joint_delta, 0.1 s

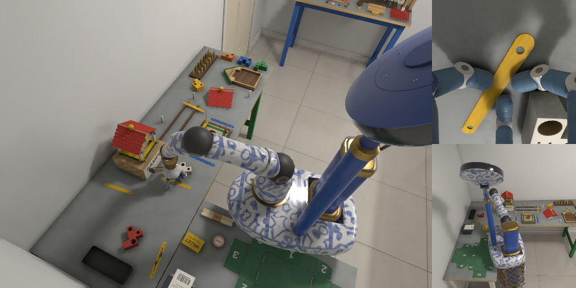R joints -17 55 -29 105 48 32 57, 508 -44 -1, 1 1 -100, -18 -98 -1, 20, tips 0 -20 132, 14 9 132, -16 9 132. Torso joints 584. Base. Camera 212 563 1183, 9 -59 -80, -98 -19 3

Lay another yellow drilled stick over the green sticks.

R495489493505492508501484t500502499i498498499m502498499 B500500500
